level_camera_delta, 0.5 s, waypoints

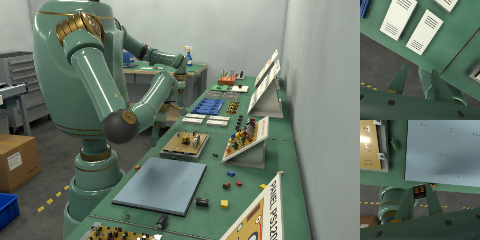R -96 408 967, -21 98 -3, 9 -1 -100, 23. L 1 399 1430, 1 100 1, 5 1 -100, 44. Base. Camera 1306, 0 32 95, 100 0 0

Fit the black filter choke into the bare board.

R594519677502532501494 L500500500500500500500
